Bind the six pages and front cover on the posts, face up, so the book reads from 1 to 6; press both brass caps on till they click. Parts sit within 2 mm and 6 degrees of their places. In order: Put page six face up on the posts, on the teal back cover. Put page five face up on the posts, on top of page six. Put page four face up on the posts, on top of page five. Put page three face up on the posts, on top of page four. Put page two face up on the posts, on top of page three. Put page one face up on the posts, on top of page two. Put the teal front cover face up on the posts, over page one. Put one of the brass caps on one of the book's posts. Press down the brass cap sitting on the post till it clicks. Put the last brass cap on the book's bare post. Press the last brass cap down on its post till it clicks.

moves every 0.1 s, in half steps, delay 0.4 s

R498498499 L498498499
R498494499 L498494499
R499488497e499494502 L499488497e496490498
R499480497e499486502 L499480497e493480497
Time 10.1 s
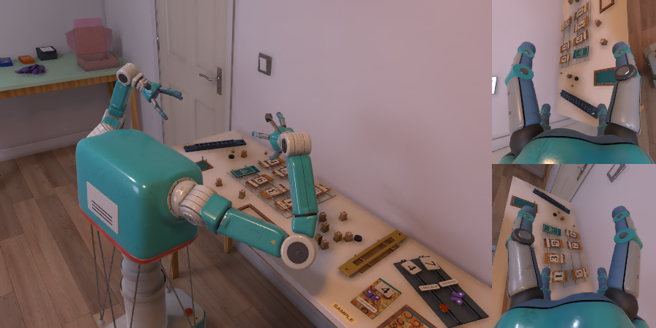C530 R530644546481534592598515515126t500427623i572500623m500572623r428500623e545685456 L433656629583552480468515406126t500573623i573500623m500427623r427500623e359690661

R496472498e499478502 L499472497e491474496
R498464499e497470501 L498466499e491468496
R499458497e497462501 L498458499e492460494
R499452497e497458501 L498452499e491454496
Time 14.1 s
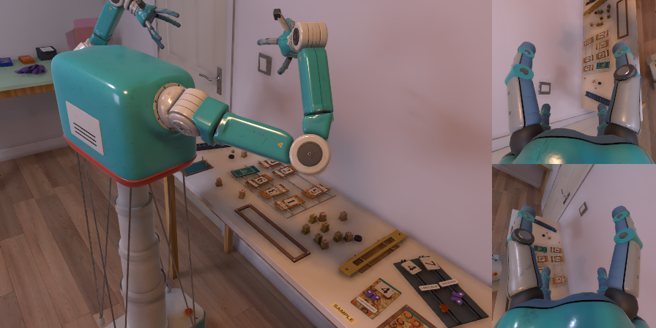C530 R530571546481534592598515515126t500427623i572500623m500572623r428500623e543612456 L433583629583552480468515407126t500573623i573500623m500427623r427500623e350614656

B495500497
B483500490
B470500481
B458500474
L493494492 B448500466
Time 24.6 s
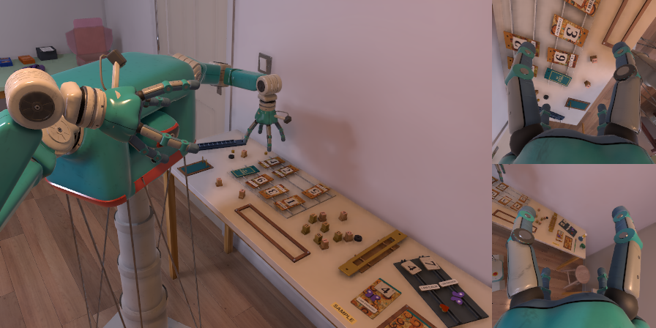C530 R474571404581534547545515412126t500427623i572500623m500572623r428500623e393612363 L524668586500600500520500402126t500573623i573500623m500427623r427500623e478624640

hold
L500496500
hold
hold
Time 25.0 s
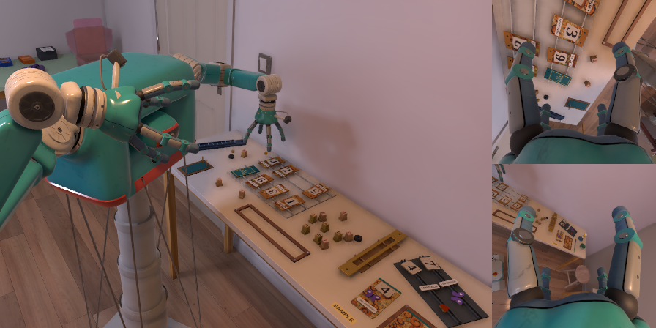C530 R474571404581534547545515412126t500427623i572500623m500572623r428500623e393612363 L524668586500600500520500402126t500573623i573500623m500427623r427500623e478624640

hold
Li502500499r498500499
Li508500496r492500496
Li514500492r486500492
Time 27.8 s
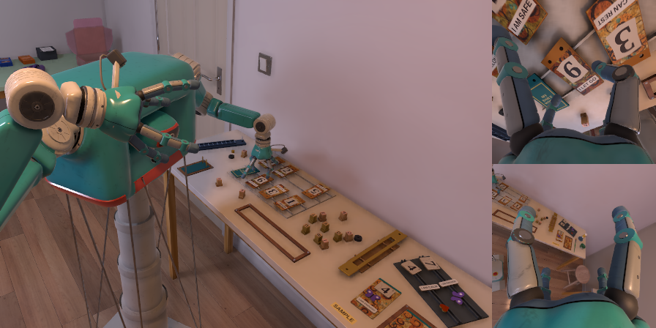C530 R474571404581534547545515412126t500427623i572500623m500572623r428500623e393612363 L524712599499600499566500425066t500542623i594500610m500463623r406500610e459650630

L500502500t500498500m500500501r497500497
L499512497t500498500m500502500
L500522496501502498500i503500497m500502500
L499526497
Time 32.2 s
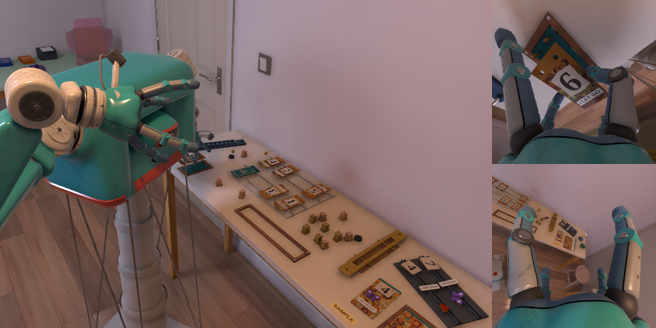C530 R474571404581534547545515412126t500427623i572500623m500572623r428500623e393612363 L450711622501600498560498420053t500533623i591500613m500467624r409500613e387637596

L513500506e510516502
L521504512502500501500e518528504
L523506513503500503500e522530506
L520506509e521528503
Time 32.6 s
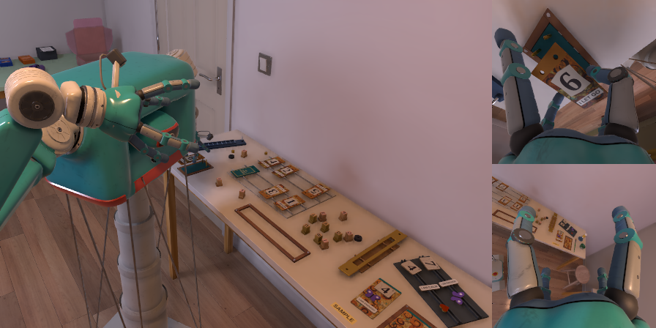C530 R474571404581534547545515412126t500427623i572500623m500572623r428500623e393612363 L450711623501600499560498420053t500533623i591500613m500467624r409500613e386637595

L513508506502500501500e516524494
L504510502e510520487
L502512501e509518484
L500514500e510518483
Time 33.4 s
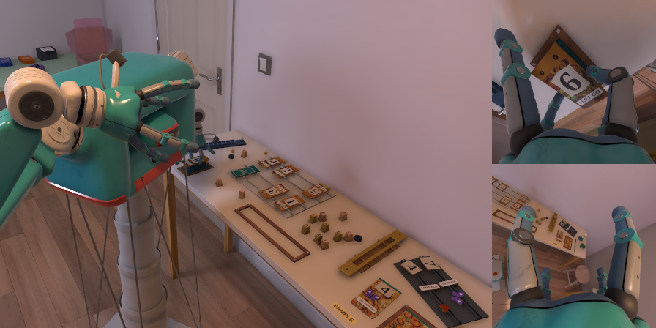C530 R474570404581534547545515412126t500427623i572500623m500572623r428500623e393612363 L455715625499600500560501420053t500533623i591500613m500467624r409500613e393646594

L500510500e507510490
hold
hold
hold
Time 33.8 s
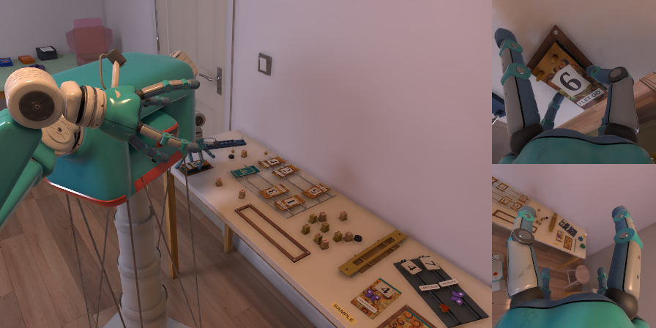C530 R474570404581534547545515412126t500427623i572500623m500572623r428500623e393612363 L455720625499600500560501420053t500533623i591500613m500467624r409500613e395651590

Lt500499500i501500499m500502499r499500499
Lt500499500i501500500m500501500r499500500
Lt500502500m500498500
Lt500503500i501500499m500497500r499500499
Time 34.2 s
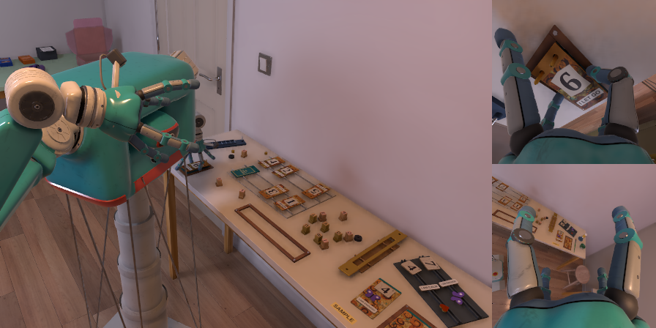C530 R474571404581534547545515412126t500427623i572500623m500572623r428500623e393612363 L455721625499600500560501420053t500533623i591500613m500467624r409500613e396652589

Lt500504500m500496500
Lt500506500i501500499m500494500r499500499
Li503500497r497500497
Li504500497r496500497
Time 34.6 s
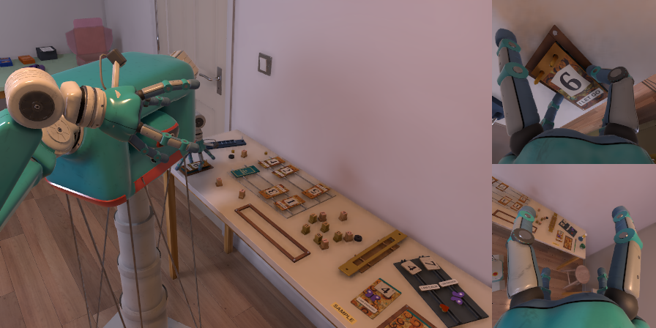C530 R474571404581534547545515412126t500427623i572500623m500572623r428500623e393612363 L455721625499600500560501420055t500534623i591500613m500466624r409500613e396652589

Li504500497r496500497
Li503500498r497500497
L499490502i501500499
L499472502
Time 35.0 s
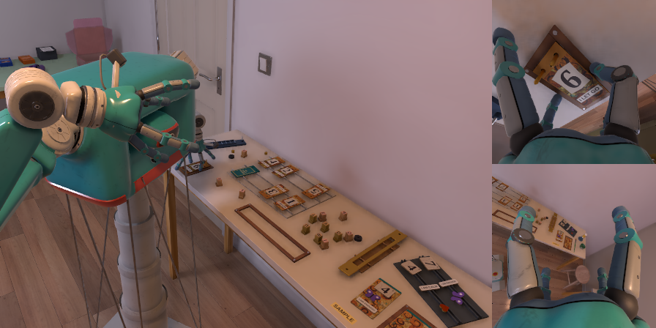C530 R474571404581534547545515412126t500427623i572500623m500572623r428500623e393612363 L455721625499600500560501420066t500539623i592500612m500461624r408500612e396652589

L503456499500502500500r497500497
L511448496500508500500i502500498r497500497e500500500
L534452489498524499500e514512508
L566464475498546499500r497500497e529516537
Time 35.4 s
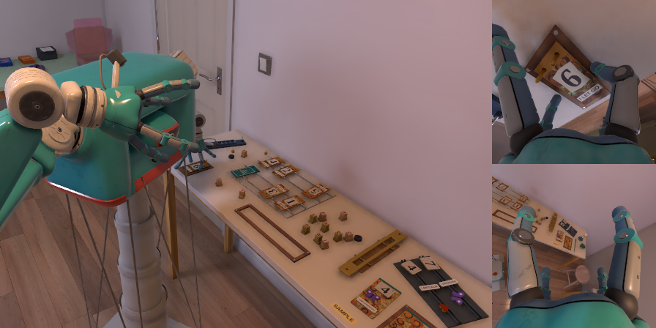C530 R474571404581534547545515412126t500427623i572500623m500572623r428500623e393612363 L455720625499600500560501420067t500540623i596500609m500460624r406500610e395652589

L588478470500564500500
L596488467500570500500
L599494466498570499500e571512581
L599496466498570499500e580508581
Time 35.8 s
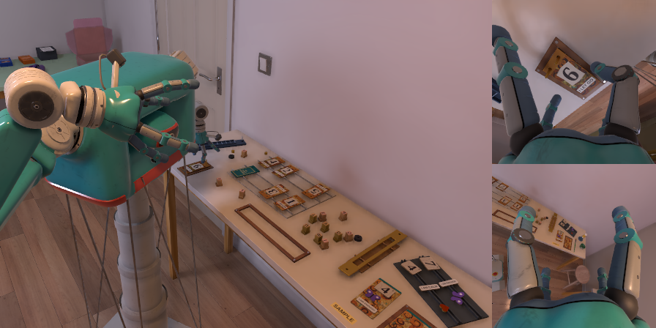C530 R474571404581534547545515412126t500427623i572500623m500572623r428500623e393612363 L460709624500600500548500412067t500540623i595500610m500460624r407500611e396651590

L599498466500570500500e591510570
L599498466501570498500
L598496468498570499500
L599496466498570499500
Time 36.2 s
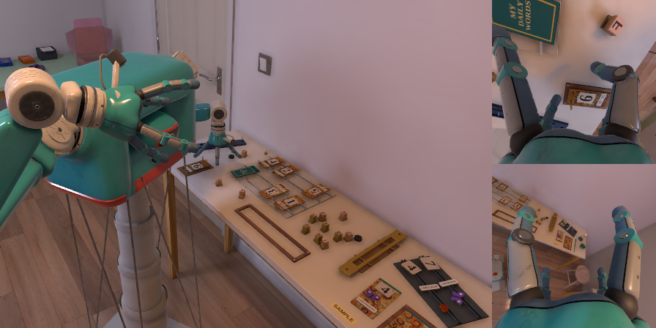C530 R474571404581534547545515412126t500427623i572500623m500572623r428500623e393612363 L482707616500600500497500400067t500540623i595500610m500460624r407500611e408655606

L598496468501570498500
L599496466501572498500
L597496465498570499500
L599496466498568499500
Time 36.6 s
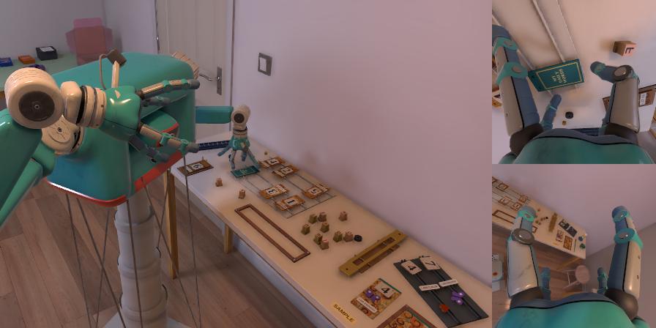C530 R474571404581534547545515412126t500427623i572500623m500572623r428500623e393612363 L501707610500600500451500413067t500540623i595500610m500460624r407500611e430657620

L598496468500570500500
L598496468500570500500
L596496467498570499500
L596496467499570497500
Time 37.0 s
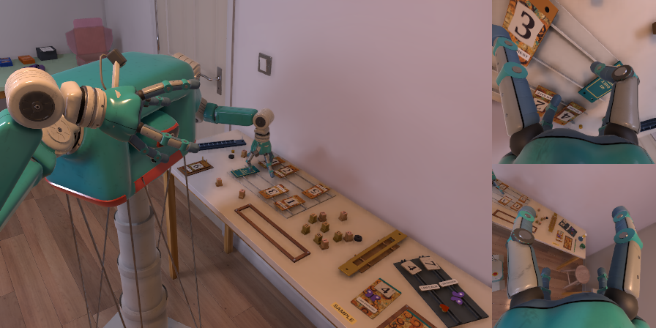C530 R474571404581534547545515412126t500427623i572500623m500572623r428500623e393612363 L526707601500600500410500457067t500540623i595500610m500460624r407500611e455656625

L596498467499570497500
L596502467498570499500
L594510468498568499500
L588518470499564497500
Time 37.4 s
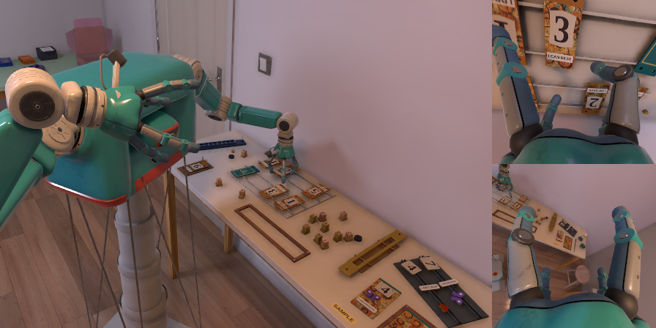C530 R474571404581534547545515412126t500427623i572500623m500572623r428500623e393612363 L548707594500600500400500510067t500540623i595500610m500460624r407500611e479652623

L571520475501552498500
L547518484501536498500
L526510492501522498500
L508502497
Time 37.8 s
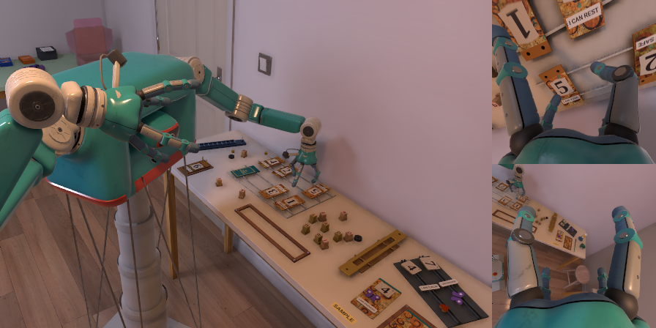C530 R474571404581534547545515412126t500427623i572500623m500572623r428500623e393612363 L569709586500600499419500558067t500540623i595500610m500460624r407500611e499647613

hold
hold
L500508500498500499500i501500499m500501499
L500518500497502501500t500494499m500509498r497500498
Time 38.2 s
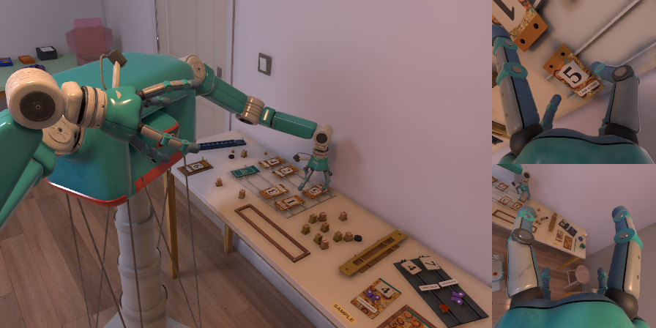C530 R474571404581534547545515412126t500427623i572500623m500572623r428500623e393612363 L578713583500600500435500576067t500540623i595500610m500460624r407500611e510645603

L499524497t500498500m500503500r497500497
L499526497t500492499i501500499m500512498r498500498
L500524500t500501501i503500497m500498501r498500498
L499518502
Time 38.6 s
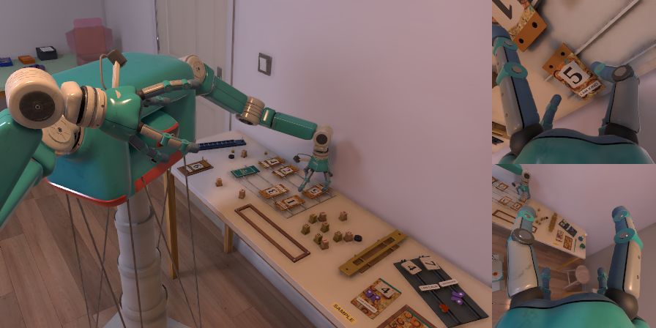C530 R474571404581534547545515412126t500427623i572500623m500572623r428500623e393612363 L579715583500600499436501577066t500540623i595500610m500460623r407500611e510646603

Li503500497
Li503500497
hold
hold
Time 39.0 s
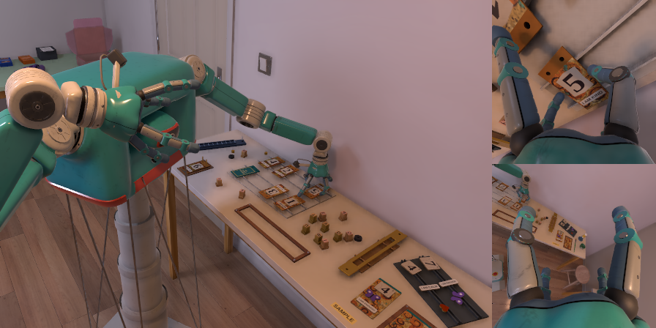C530 R474571404581534547545515412126t500427623i572500623m500572623r428500623e393612363 L579720583499600499436500577053t500534623i594500611m500468622r405500609e511647599

Lt500494500i502500498m500506500
Lm500505500
Lt500494500m500506500
Lt500497499i502500498m500504499r501500501
Li501500499r502500502
Lt500497499m500505499r503500503
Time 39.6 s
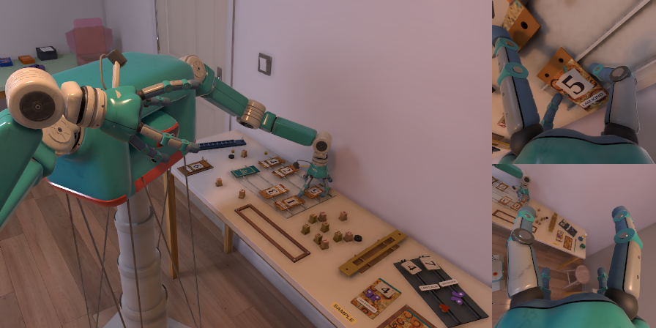C530 R474571404581534547545515412126t500427623i572500623m500572623r428500623e393612363 L579721583500600499436500577060t500537624i594500610m500463623r404500609e511647599

Li500500499r504500503
Lr502500501
Li501500499
Lr501500501
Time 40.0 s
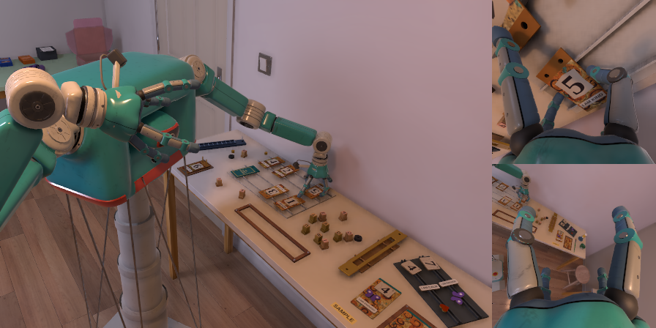C530 R474571404581534547545515412126t500427623i572500623m500572623r428500623e393612363 L579721583500600499436500577053t500533623i593500611m500467623r405500609e511647599

hold
L498488499
L498472499
L495456502500498500500
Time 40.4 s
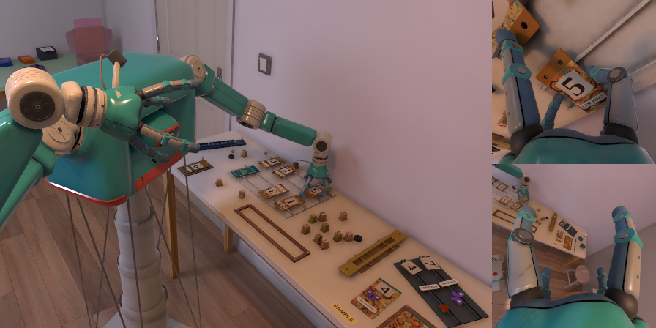C530 R474571404581534547545515412126t500427623i572500623m500572623r428500623e393612363 L579721583500600499436500577051t500532623i591500613m500467623r408500612e511647599

L489446504500494500500
L466448511500478500500
L433462522503454499500
L407478530503436499500
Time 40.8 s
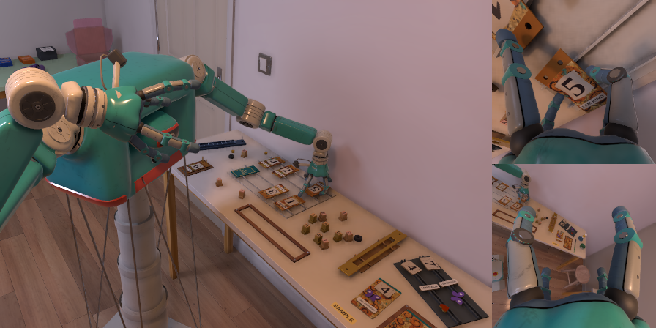C530 R474571404581534547545515412126t500427623i572500623m500572623r428500623e393612363 L579718582500600499436500577051t500532623i591500613m500468623r409500613e511647600

L400490531500430500500
L400494531499430502500
L398498530499430502500
L397500532500428500500
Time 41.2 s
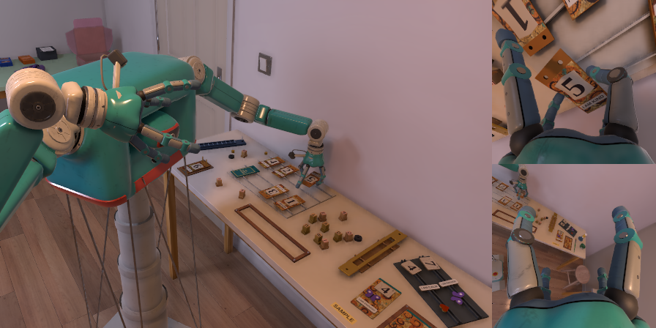C530 R474571404581534547545515412126t500427623i572500623m500572623r428500623e393612363 L573709584500600500427500568051t500532623i591500613m500468623r409500613e503646611

L397500532500428500500e395524522
L400500531499430502500e394522511
L400500531499430502500
L399500533500428500500
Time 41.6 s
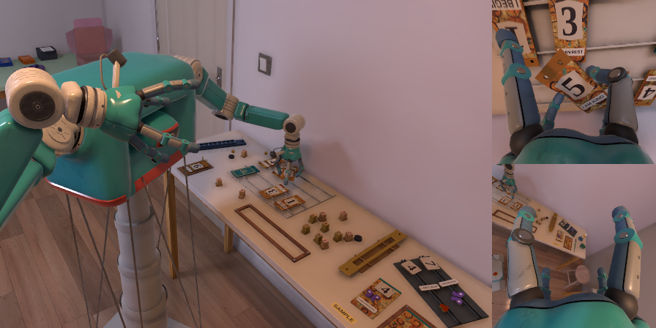C530 R474571404581534547545515412126t500427623i572500623m500572623r428500623e393612363 L549707592501600500401500516051t500532623i591500613m500468623r409500613e483650623

L400500531500430500500
L398500530499430502500
L398500530499430502500
L399500533502430501500
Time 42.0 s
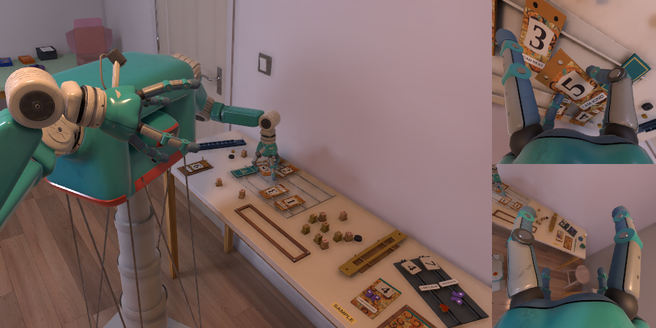C530 R474571404581534547545515412126t500427623i572500623m500572623r428500623e393612363 L526707599501600500408500461051t500532623i591500613m500468623r409500613e459654626

L400500531502430501500
L400500531500430500500
L400500531500430500500
L399502533500430500500
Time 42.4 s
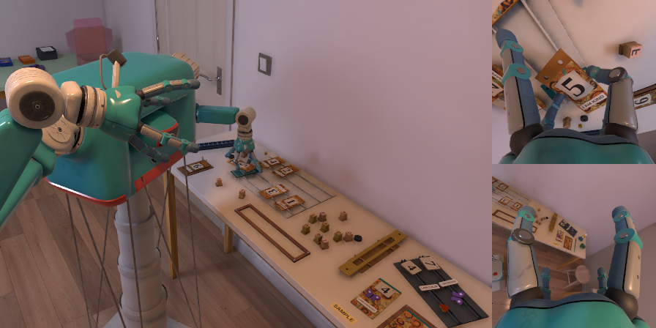C530 R474571404581534547545515412126t500427623i572500623m500572623r428500623e393612363 L503707607500600500442500419051t500532623i591500613m500468623r409500613e433655622

L399504533500430500500
L403506530500432500500
L408510528500436500500e452498403
L423512524503446499500e472506412
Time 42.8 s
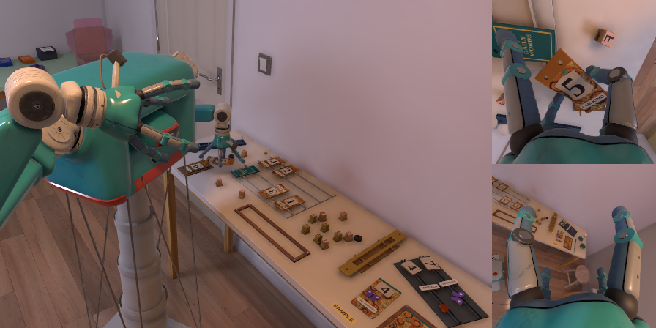C530 R474571404581534547545515412126t500427623i572500623m500572623r428500623e393612363 L481708614501600500492500400051t500532623i591500613m500468623r409500613e409652610

L445512514503462499500e484500444
L469508510502478501500e492498474
L489502506
hold
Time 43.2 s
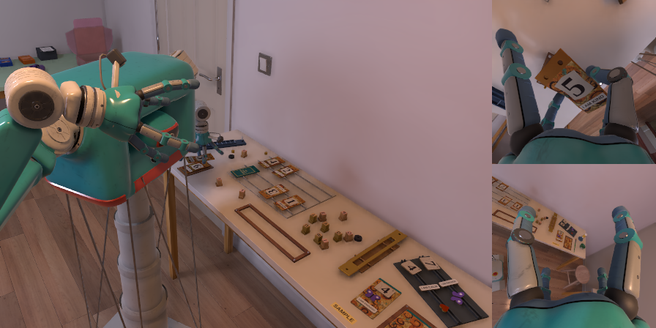C530 R474571404581534547545515412126t500427623i572500623m500572623r428500623e393612363 L462709620501600501538500407051t500532623i591500613m500468623r409500613e394649591

L500498500
hold
L505500502
L517504512499500502500
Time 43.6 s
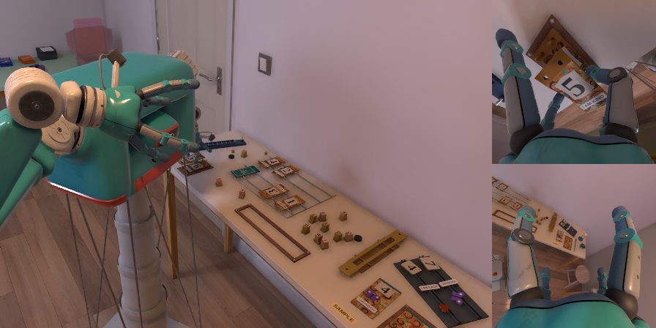C530 R474571404581534547545515412126t500427623i572500623m500572623r428500623e393612363 L452711623501600502560501420051t500532623i591500613m500468623r409500613e392649583

L521508516
L522512514501500503500
L516512509
L506512505
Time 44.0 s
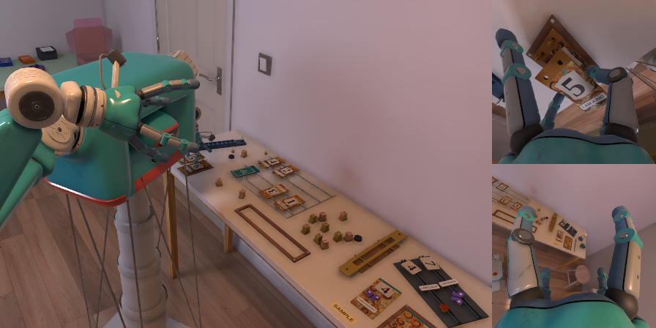C530 R474571404581534547545515412126t500427623i572500623m500572623r428500623e393612363 L452711623501600502560501420051t500532623i591500613m500468623r409500613e392649584

L501514503
L500516500
L500518500
L500520500
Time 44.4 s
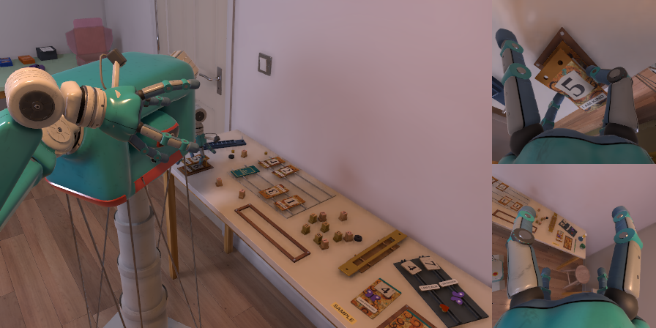C530 R474571404581534547545515412126t500427623i572500623m500572623r428500623e393612363 L456714626499600502560503420051t500532623i591500613m500468623r409500613e396652588

L500516500
hold
L500500500
hold
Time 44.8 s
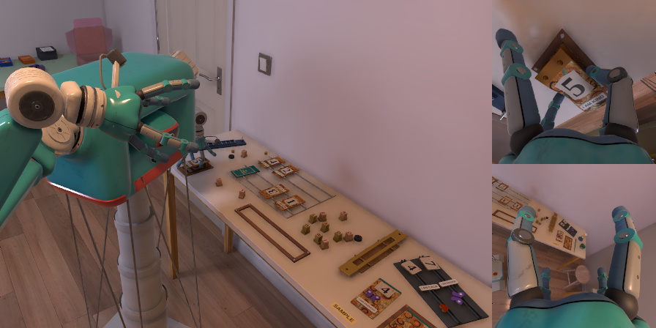C530 R474571404581534547545515412126t500427623i572500623m500572623r428500623e393612363 L456718627499600502560503420051t500532623i591500613m500468623r409500613e397653588

hold
Lt500499500i501500499m500502500
Lt500499500i501500500m500501500
Lt500502500m500498500
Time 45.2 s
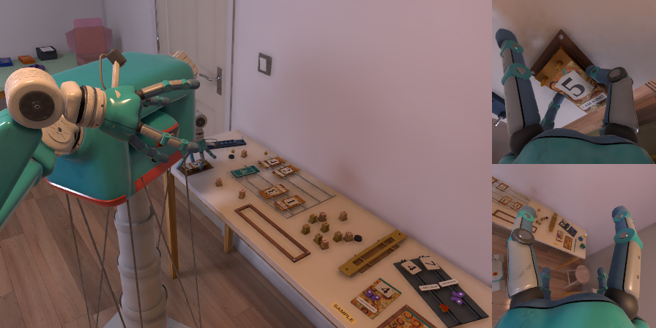C530 R474571404581534547545515412126t500427623i572500623m500572623r428500623e393612363 L456720627499600502560503420051t500532623i591500613m500468623r409500613e398654587

Lt500503500i501500499m500497500
Lt500504500m500496500
Lt500506500i501500499m500494500r499500499
Li504500497r497500497
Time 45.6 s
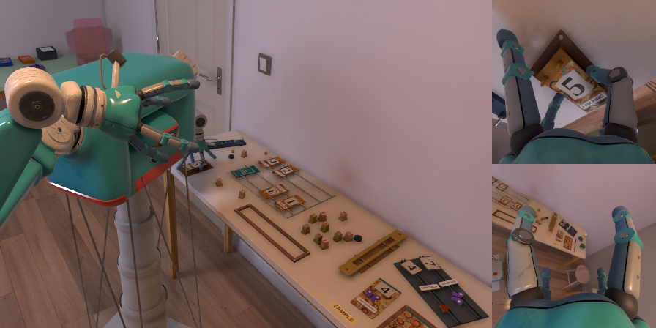C530 R474571404581534547545515412126t500427623i572500623m500572623r428500623e393612363 L456720627499600502560503420052t500533623i590500614m500467624r409500613e398654587

Li504500496r496500496
Li504500496r496500496
Li502500498
L500490500i503500497
